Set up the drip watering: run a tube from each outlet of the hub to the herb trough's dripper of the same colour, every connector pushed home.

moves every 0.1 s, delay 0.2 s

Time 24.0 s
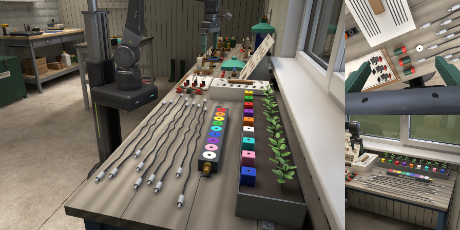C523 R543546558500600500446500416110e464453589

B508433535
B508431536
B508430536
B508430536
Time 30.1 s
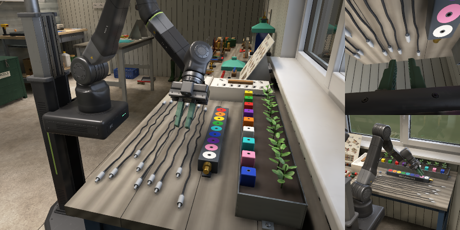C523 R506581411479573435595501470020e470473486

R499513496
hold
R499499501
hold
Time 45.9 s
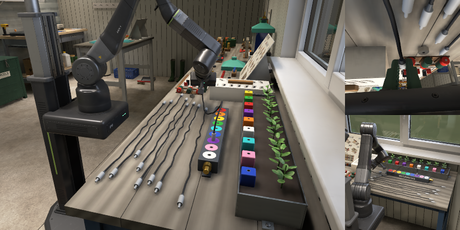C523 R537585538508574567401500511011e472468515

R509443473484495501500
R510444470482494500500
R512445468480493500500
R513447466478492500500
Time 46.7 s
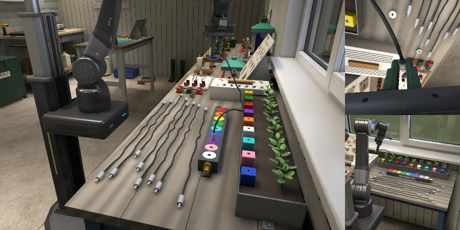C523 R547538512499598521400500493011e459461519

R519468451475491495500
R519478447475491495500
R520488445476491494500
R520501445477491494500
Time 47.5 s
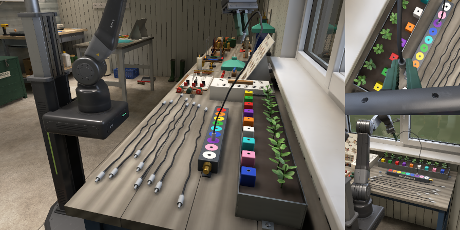C523 R562523469515588455405500469011e465464516

R506561483486493494500
R503563490490495495500
R501562494494497497500
R500556497497498499500
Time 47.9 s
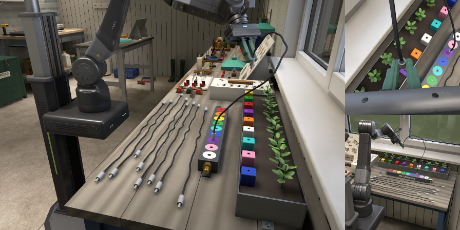C523 R567546458526574438408500461011e471468514

R499547498
R499536499
R498527500
R499514500
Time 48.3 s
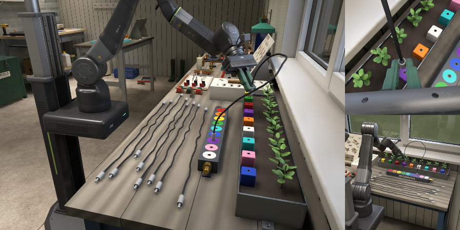C523 R567568456529570435409499459011e479474511

R498505500
hold
hold
hold
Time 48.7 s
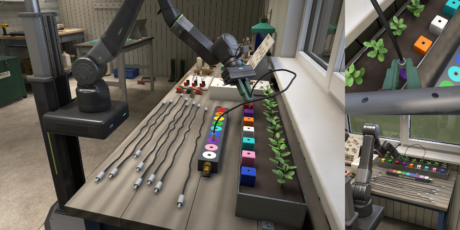C523 R567573456529571435409499459011e481475511

R499502500
R499504500
R499506500
R499506500
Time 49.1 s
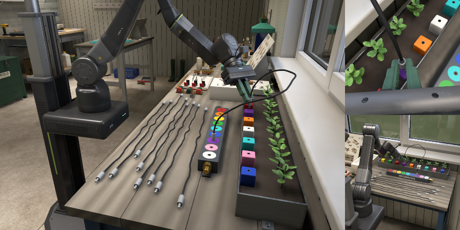C523 R567574456529571435409500459011e481476511

R499508500
R499510500
R499513500
R499517500501500500500
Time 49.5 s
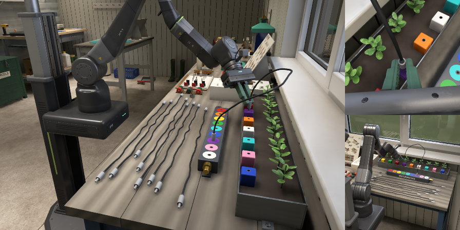C523 R567576456529570435409500459011e483477510

R499519500
R499522499
R499523499
R499520499
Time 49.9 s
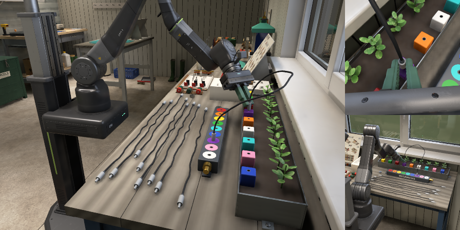C523 R567578456531568433409501459011e484478510

R499512499
R499506499
R499501499
R499498500
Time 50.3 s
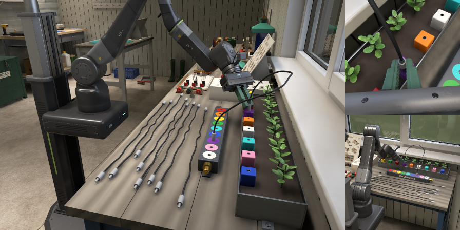C523 R567579456530569434409501459011e484478510

R499497500
hold
hold
R499497500500500500510
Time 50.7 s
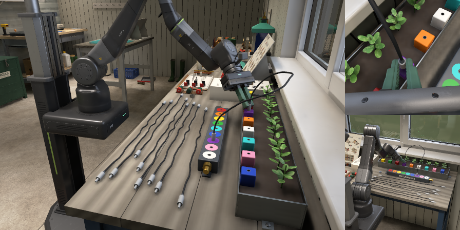C523 R567579456529571435409500459011e483478510

R499497500500500500508
hold
hold
hold
hold
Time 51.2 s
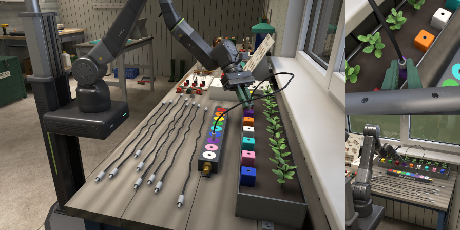C523 R567578456529571435409500459019e483477510

hold
R496494505
R493485512
R490475517503501501500
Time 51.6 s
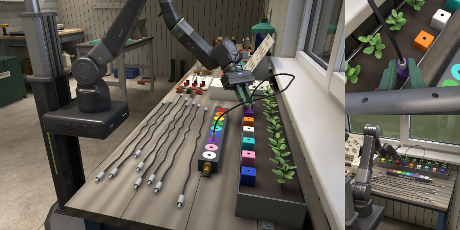C523 R567577457529571436409500459019e483477511

R489469519507503503500
R488466519513507506500
R486467518519509508500
R484472519523510508500
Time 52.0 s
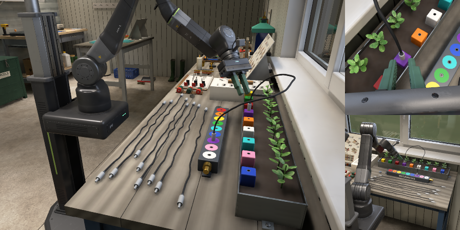C523 R563565464523578442407500463019e475470515

R481477520525511508500
R479486520526511508500
R477495520527511507500
R476503519527512506500
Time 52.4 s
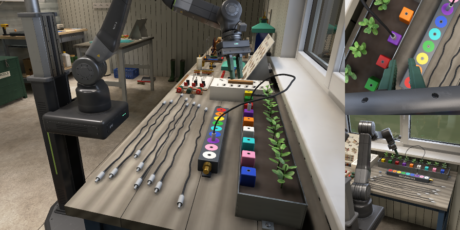C523 R556556473507595470403501478019e469466514

R476508518527512504500
R476513517527512503500
R476516517527512502500
R477521518527511501500
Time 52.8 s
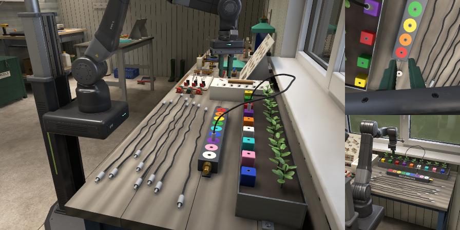C523 R546559481500600508400501494019e466465509

R479525518527511500500
R481530518526511499500
R483534519525511498500
R486536518523510497500
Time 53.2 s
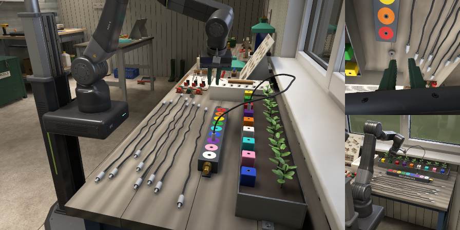C523 R538569489505589545401501511019e466466502

R490536516519509497500
R494532512513506498500
R497527510507503499500
R498517506503501499500
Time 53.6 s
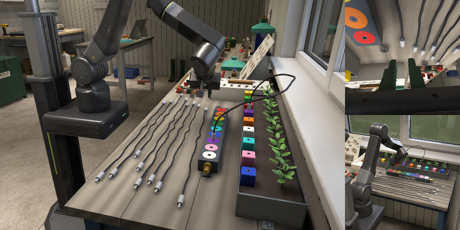C523 R534584496516573567403500523019e472472493

R498507503
R499501501
R500500501500500500500
hold
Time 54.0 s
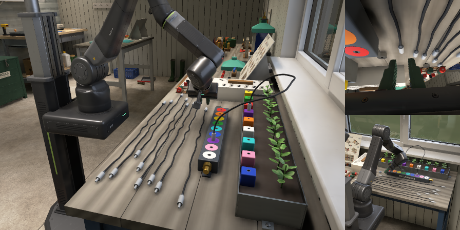C523 R533589497517571568403500524019e475475492

R500502505
R502506511
R504511516
R505514519500501500500
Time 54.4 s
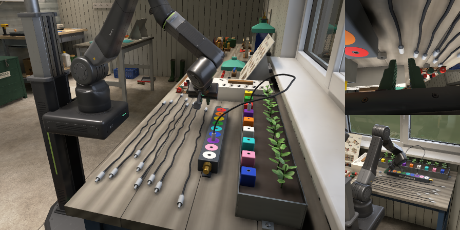C523 R534591499517571569403500524019e476475492

R505515519
R504516517
R502516513
R501514510
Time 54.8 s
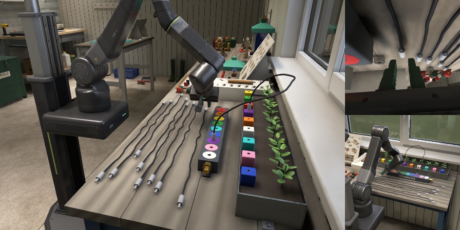C523 R537597507518571568403500525019e480478495

R501510506
R500506503
hold
R499501500
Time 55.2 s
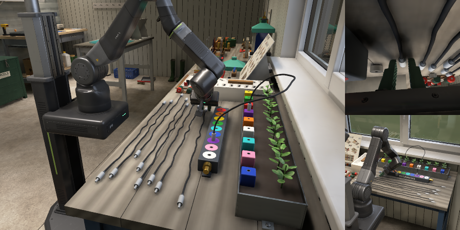C523 R538602510518571568403500525019e484481495

R499500500500500500481
hold
hold
hold
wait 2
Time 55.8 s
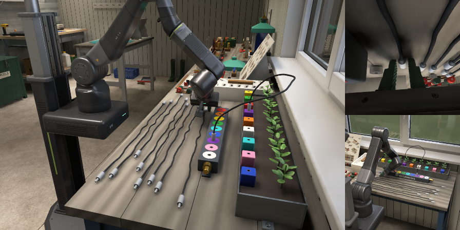C523 R537602510518571569403500525015e484481495

hold
hold
R499488498498499500500
R499476495495497501500
R500466492488494502500
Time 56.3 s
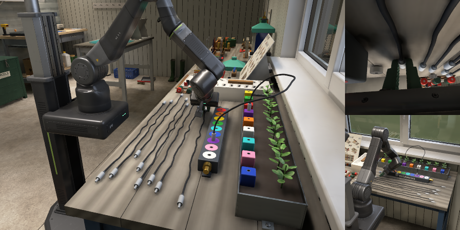C523 R537601509517571568403500525011e483480496

R501465490482492503500
R502466488477489503500
R503469486474488503500
R504473485472488502500
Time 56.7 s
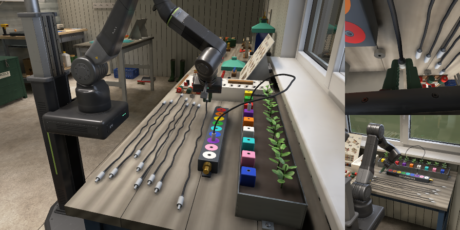C523 R538587505507586551401501513011e473471505

R504477485472487500500
R504481484472487499500
R504484483473488498500
R505487482473488496500
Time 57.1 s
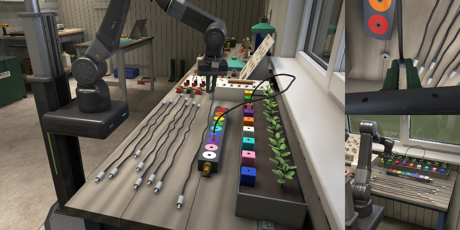C523 R540577498499599514400500495011e467465514

R504491482473487495500
R504494481473487494500
R505497480473487493500
R506501479474488492500
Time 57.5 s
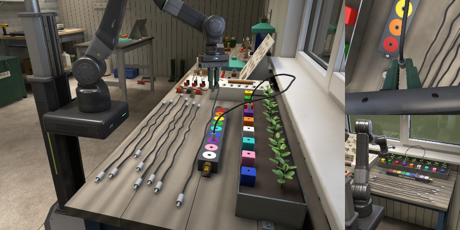C523 R542572490506597475403500476011e464463520

R506504479476488491500
R505509481479489491500
R505513485483491492500
R504517488488493493500
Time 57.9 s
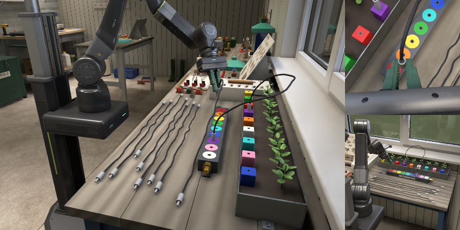C523 R545574482523581446408500460011e465464522

R503519490491495495500
R502521493
R502521496
R500514498
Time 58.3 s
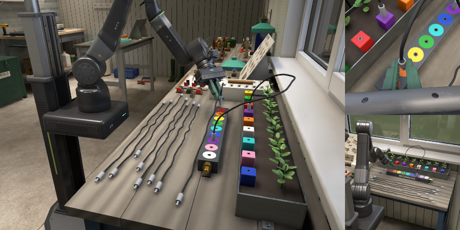C523 R546582478533571437411500454011e473469519

hold
hold
hold
hold
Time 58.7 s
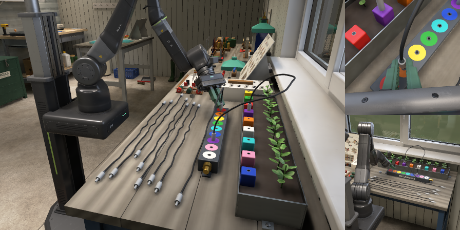C523 R547586477533571437411500454011e475470518

hold
hold
R499502500
R499504499
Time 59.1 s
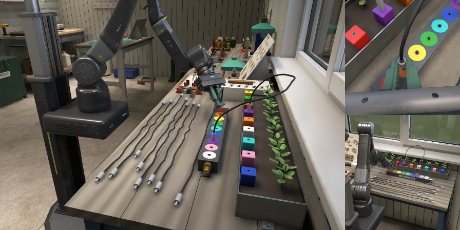C523 R547586477533571437411500454011e475470518

R499506499
R499506500
R499507500
R499508500
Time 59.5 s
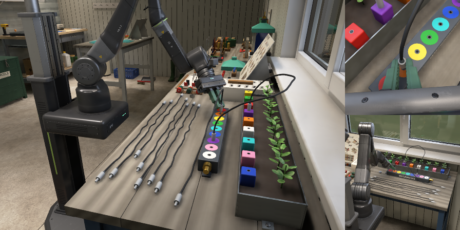C523 R547588477533571437411500454011e477472518

R499511500
R499513500
R499515500
R500516500
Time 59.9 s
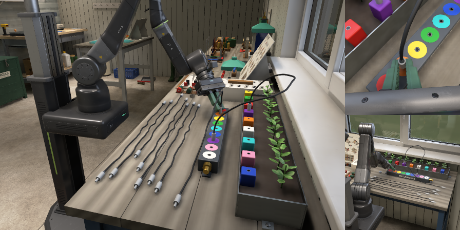C523 R546591477533569436411500454011e479473517

R500515500
R500514500
R499509500
R499504500503499502500
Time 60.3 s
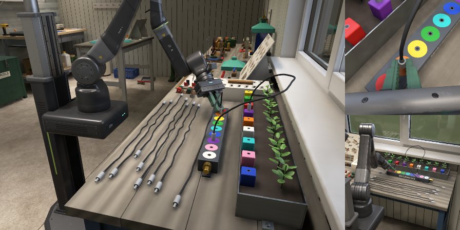C523 R546591477534569435411500454011e480474517

R499501500
R499498500
R499497500
hold
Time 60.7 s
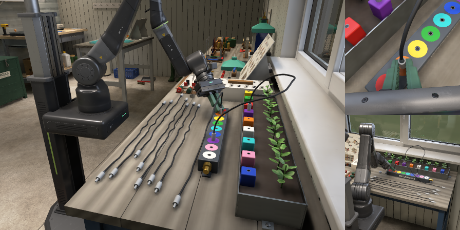C523 R547591477533570437412500453011e479473517

hold
R499497500500500500510
R499497500500500500508
hold
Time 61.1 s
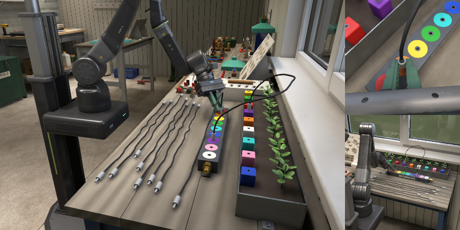C523 R547591477533571438412500453011e479473517

hold
hold
hold
R497495504
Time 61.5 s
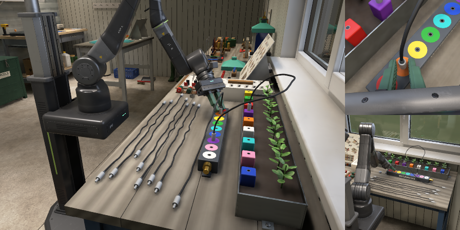C523 R547590477533571438412500453019e478473517

R493486511
R489474516
R486463518
R483455512502497501500
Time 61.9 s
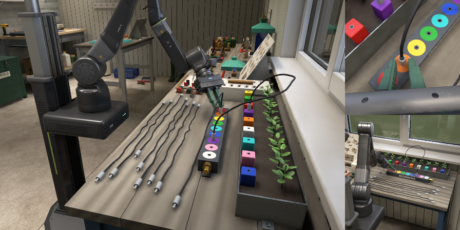C523 R544585481533571438412500453019e473469520

R481451503505491503500
R480455492507487505500
R480465483508486506500
R482475478507487506500
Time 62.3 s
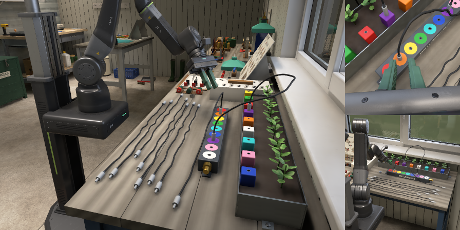C523 R537566483537576446417500444019e451457521

R485482477506488506500
R486487478505489506500
R487490479505489506500
R488492479505488507500
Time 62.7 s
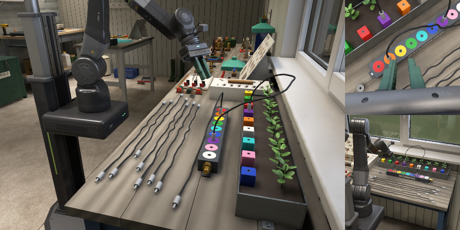C523 R530557474539584461429500430019e438453517

R488493478505487507500
R488494477505486508500
R487495475505485510500
R487496471506483511500
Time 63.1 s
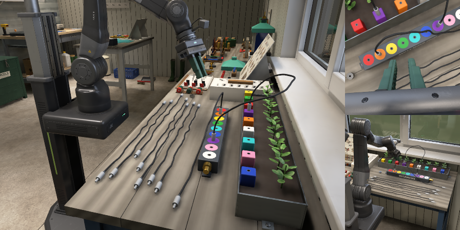C523 R525554464536590475443500418019e434453514

R486497468506480513500
R485497465505477515500
R486499464504476516500
R487500464503476517500
